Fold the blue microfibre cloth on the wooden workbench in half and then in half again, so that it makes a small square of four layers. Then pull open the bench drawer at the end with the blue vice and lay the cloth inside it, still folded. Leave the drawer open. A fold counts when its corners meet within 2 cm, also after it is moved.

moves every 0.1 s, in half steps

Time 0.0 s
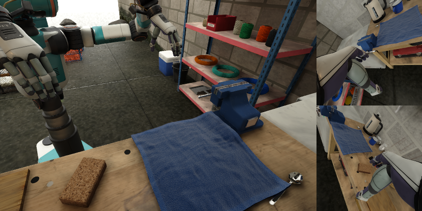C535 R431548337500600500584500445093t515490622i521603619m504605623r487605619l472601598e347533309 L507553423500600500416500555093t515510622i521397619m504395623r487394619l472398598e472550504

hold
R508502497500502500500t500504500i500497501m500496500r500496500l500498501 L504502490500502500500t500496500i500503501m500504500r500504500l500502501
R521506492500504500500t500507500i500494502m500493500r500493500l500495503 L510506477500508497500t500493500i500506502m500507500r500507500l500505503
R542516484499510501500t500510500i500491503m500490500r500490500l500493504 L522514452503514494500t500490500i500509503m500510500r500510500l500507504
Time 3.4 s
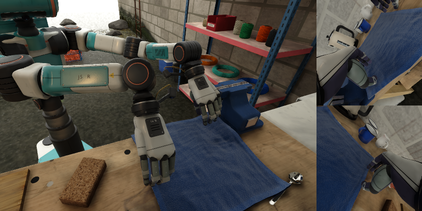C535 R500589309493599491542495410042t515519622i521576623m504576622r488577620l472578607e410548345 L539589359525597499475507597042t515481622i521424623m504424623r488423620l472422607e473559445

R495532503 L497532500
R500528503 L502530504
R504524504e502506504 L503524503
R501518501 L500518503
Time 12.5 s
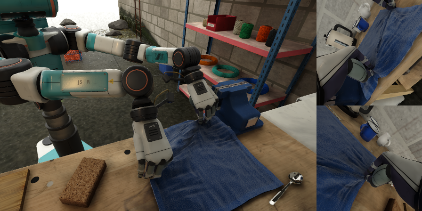C535 R500592310493599491542495410000t513539622i521548619m502551625r488548619l472550606e410549344 L539592359525597499476507597000t513461622i521449620m503450624r488452620l472450606e473561445

L500498500
hold
hold
hold
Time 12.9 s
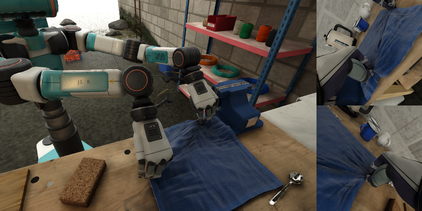C535 R500592310493599491542494410000t513539622i521548619m502551625r488548619l472550606e410549344 L539592359525597499476507597000t513461622i521449620m503450624r488452620l472450606e473561445

R486498509 L486500506
R471498517 L471500511
R457496523 L456502516
R449498530 L446502518
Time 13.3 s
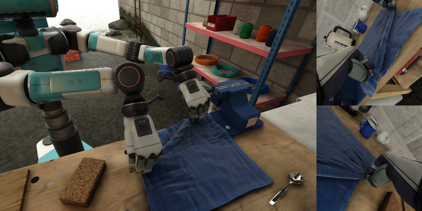C535 R493592314493599490542494410000t513539622i521548619m502551625r488548619l472550606e404549336 L532592362525597499476507597000t513461622i521449620m503450624r488452620l472450606e475564452

R444498533e451492450 L444502520
R442496531e457490458 L444502520
R442496531e460494464 L442502520
R446498533e463500469 L444502520
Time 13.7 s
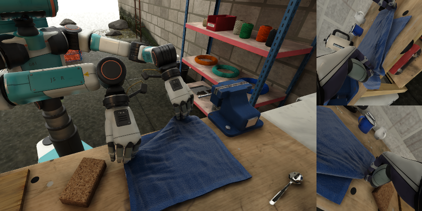C535 R480591321493599490543494410000t513539622i521548619m502551625r488548619l472550606e394547326 L519593366525597499476508597000t513461622i521449620m503450624r488452620l472450606e476568463

R456498525e473496479 L456502516
R467498519e481498485 L468500512
R482500511 L482500505
L493500502
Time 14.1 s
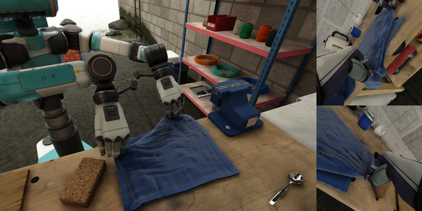C535 R475591324493599490542494410000t513539622i521548619m502551625r488548619l472550606e389547323 L513593368525597499476507597000t513461622i521449620m503450624r488452620l472450606e476570468

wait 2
R499498501
L500498500
hold
Lt507465480i498517492m502511493r500498500l500498501
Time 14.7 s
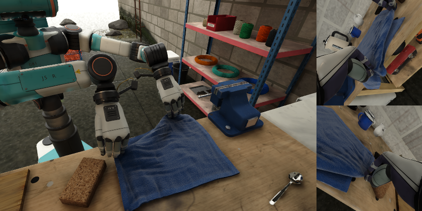C535 R475591324493599490542494410000t513539622i521548619m502551625r488548619l472550606e389547323 L513593368525597499476507597000t513461622i521449620m503450624r488452620l472450606e476570468

Lt504486493i499501499m501494500r499489501l498489502
Lt502511500i500482503m500484500r499478501l499480502
Lt502522501i499477503m500476499r500477500l500478501
Lt502525501i499477502m501475500r501485499
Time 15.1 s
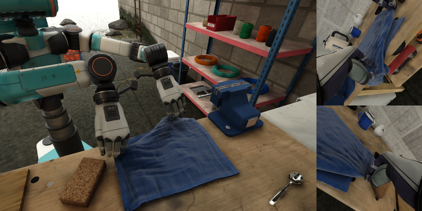C535 R475591324493599490542494410000t513539622i521548619m502551625r488548619l472550606e389547323 L513593368525597499476507597017t515467621i521435623m503435624r487433621l471433608e476570468

Lt500516500i500487500m501488498r501493498l501491499
Lt500505500i500496500r500495499l501494499
Lm500502499
Lt500499500i500501500
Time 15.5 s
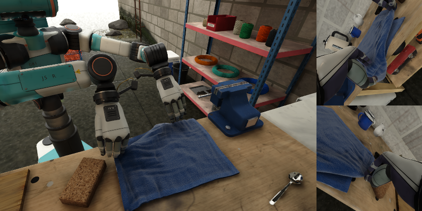C535 R475591324493599490542494410000t513539622i521548619m502551625r488548619l472550606e389547323 L513593368525597499476507597044t515482622i521423623m504424623r487424619l472422607e476570468

Lt500499500
hold
hold
hold
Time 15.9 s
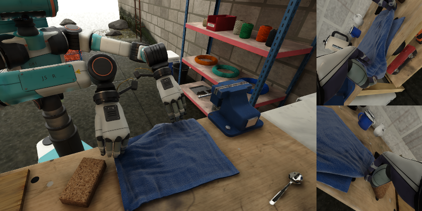C535 R475591324493599490542494410000t513539622i521548619m502551625r488548619l472550606e389547323 L513593368525597499476507597042t515481622i521424623m504424623r487424619l472422607e476570468

hold
L500492500
L500480500
L501468499
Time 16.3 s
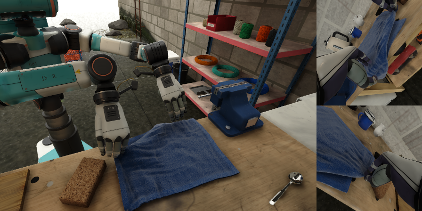C535 R475591324493599490542494410000t513539622i521548619m502551625r488548619l472550606e389547323 L513591368525597499476507597042t515481622i521424623m504424623r487424619l472422607e477569468

L508460494
L523462486500498500500
L543474474501492499500e498470460
L555488466501490499500
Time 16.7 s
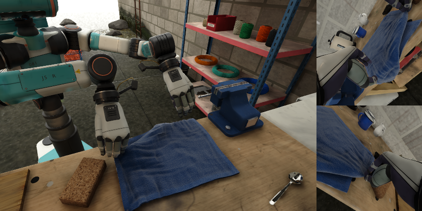C535 R475591324493599490542494410000t513539622i521548619m502551625r488548619l472550606e389547323 L520584364525597500472507596042t515481622i521424623m504424623r487424619l472422607e477563462

L560494460499490499500
L563500460499488499500
L565502461499490499500
L554500467499492499500
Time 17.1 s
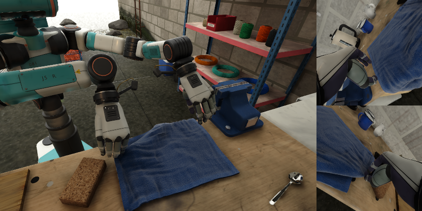C535 R475591324493599490542494410000t513539622i521548619m502551625r488548619l472550606e389547323 L534584355524597502465507593042t515481622i521424623m504424623r487424619l472422607e473558446

L537500477500494497500
L521498486500496497500
L507500495
hold
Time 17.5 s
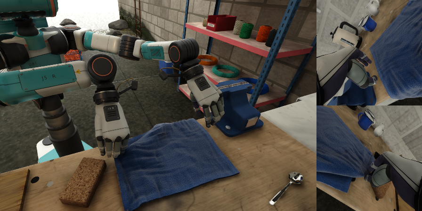C535 R475591324493599490542494410000t513539622i521548619m502551625r488548619l472550606e389547323 L538584353525597502463507593042t515481622i521424623m504424623r487424619l472422607e470555437

hold
hold
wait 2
L503508497
L505520491501502499500
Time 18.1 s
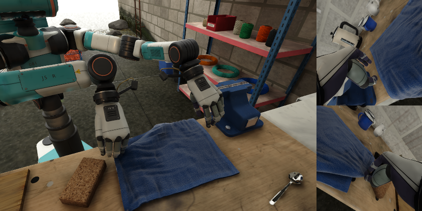C535 R475591324493599490542494410000t513539622i521548619m502551625r488548619l472550606e389547323 L539585352526597502463508592042t515481622i521424623m504424623r487424619l472422607e470555437

L505534488501504499500
L508540488500506497500
L505536491
L503528494
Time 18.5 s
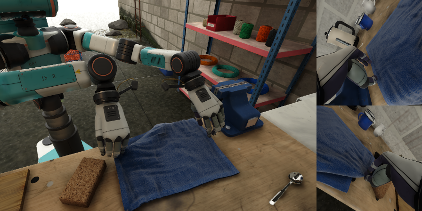C535 R475591324493599490542494410000t513539622i521548619m502551625r488548619l472550606e389547323 L540593350527596502466508594042t515481622i521424623m504424623r487424619l472422607e467558433

L500522497
L500520500
L501512501
hold
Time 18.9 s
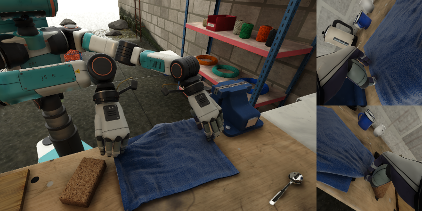C535 R475591324493599490542494410000t513539622i521548619m502551625r488548619l472550606e389547323 L540596349527596502466508594042t514481622i521424623m504424623r487424619l472422607e467559432

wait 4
Lt501499500
hold
Lt502499501
hold
hold
L501508501
hold
hold
hold
Lt501498500i500501500m500502500r500501500l500501500
Lt501495500i500505500m500505500r500505500l500505501
Lm500505500
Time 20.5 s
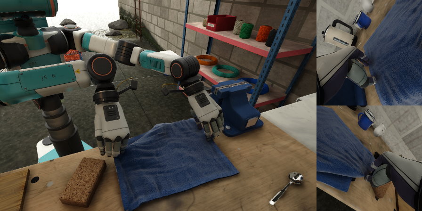C535 R475591324493599490542494410000t513539622i521548619m502551625r488548619l472550606e389547323 L540596349527596502466507594040t514480622i521425623m504426623r487425619l472423607e467559431

Lt501495500i500505500m500505500r500505500l500506500
Lt501495500i500505500m500505500r500505500l501505500
Lt501495500i500505500m500505500r500505500l500504500
Lt501495500i500505500m500505500r500505500l500506500
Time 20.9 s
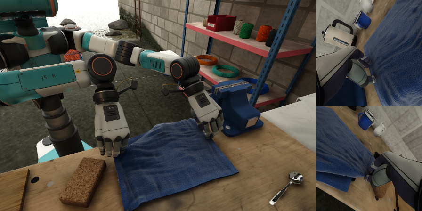C535 R475591324493599490542494410000t513539622i521548619m502551625r488548619l472550606e389547323 L540597349527596502466507594030t513476622i521431623m504432623r487432619l472430608e467559431

Lt502495500i500505500m500505500r500505500l500506500
Lt502495500i500505500m500505500r500505500l500505500
Lt502494500i500506499m500505500r500505500l500505500
Lt502494500i500506499m500505500r500505500l500504500
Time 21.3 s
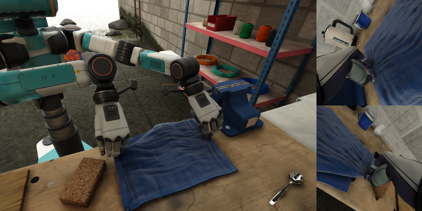C535 R475591324493599490542494410000t513539622i521548619m502551625r488548619l472550606e389547323 L540597349527596502466508594021t513473622i521436623m504437623r487437619l472436608e467559431

Lt502494500m500505500r500505500l500505500
Lt502494500m500505500r500505500l500505500
Lt502494500i500503500m500505500r500505500l500505500
Lt501494500i500504499m500505500r500505500l500506499
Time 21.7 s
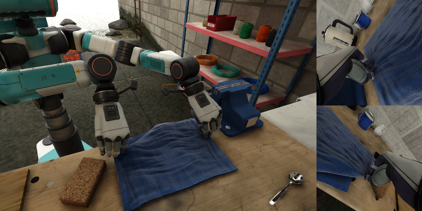C535 R475591324493599490542494410000t513539622i521548619m502551625r488548619l472550606e389547323 L540597349527596502466508594010t514467622i521441622m504444623r487444619l472442608e467559432

Lt501494500i500505499m500506500r500505500l500505499
Lt501494500m500506500r500505500l500505499
Lt502493499m500506499r500505500l500504499
Lt502497499i500504499r500504500
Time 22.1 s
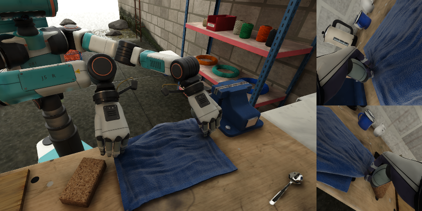C535 R475591324493599490542494410000t513539622i521548619m502551625r488548619l472550606e389547323 L540597349527596502466508594002t513464623i521444621m504449624r487450620l472449606e467559432

Lt502498499i500504499m500504499
Li500504499
Li500504499
Li500504499
Li500504499
Li500504499
Lt503490497i500503499m500504498
Lt504476490i499510496m501508496
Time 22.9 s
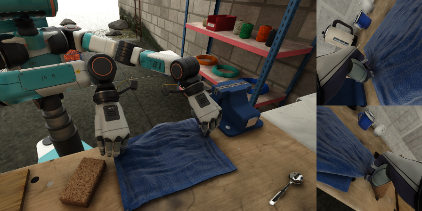C535 R475591324493599490542494410000t513539622i521548619m502551625r488548619l472550606e389547323 L540597349527596502466508594000t513464623i521448620m504451624r487452619l472450606e467559432

Lt507463480i498517492m502512493
Lt508461476i498520490m502513493
hold
Li497521490
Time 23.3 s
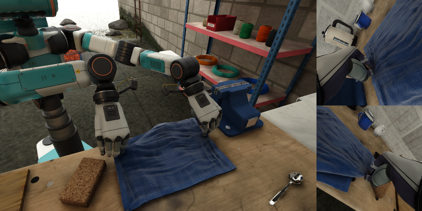C535 R475591324493599490542494410000t513539622i521548619m502551625r488548619l472550606e389547323 L540597349527596502466508594000t514457621i522447621m504454623r487452619l472450606e467559432

Lt507466478
hold
Lt507467478i497521489
Lt507468479
hold
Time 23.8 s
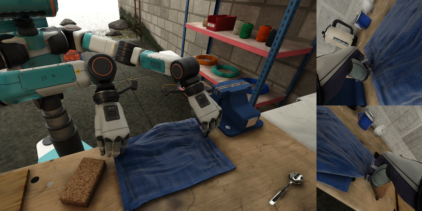C535 R475591324493599490542494410000t513539622i521548619m502551625r488548619l472550606e389547323 L540597349527596502466508594000t514454620i522449620m504454623r487452619l472450606e467559432

hold
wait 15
R501498501 L499496501
R504498501 L499488501
R506496503 L499480501
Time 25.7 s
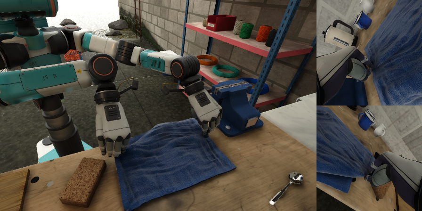C535 R475591324493599491542495410000t513539622i521548619m502551625r488548619l472550606e390547323 L540595349527596502466508594000t514454620i522449620m504453623r487452619l472450606e467559432

R506494503 L499474501
R504494504 L499474501
R504496504 L499480499
L499488499
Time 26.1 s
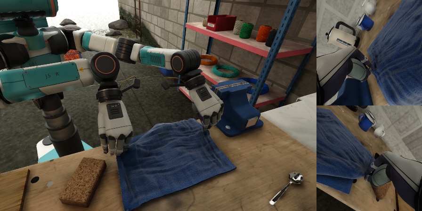C535 R477590325493599491542494410000t513539622i521548619m502551625r488548619l472550606e391547324 L540591349527596502466508594000t514454620i522449620m504453623r487452619l472450606e467556431

hold
Lt502495499i499504499m500498499r500496500l501496501
hold
Lt502496499i499504499
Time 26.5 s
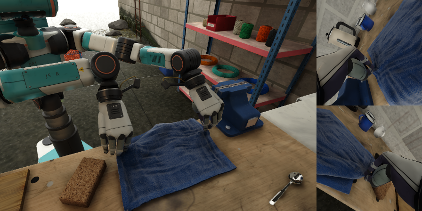C535 R477590325493599490542494410000t513539622i521548619m502551625r488548619l472550606e391547324 L540590349527596502466508594000t514455621i522447620m504450623r487449619l473447607e467556431

Lt502491495i499507497m500502498l500499500
Lt502489494i499508497
Lt502493496i499506498m500502499
Lt501501500i500502499m500499500
Lt501503500i500501499r500499500
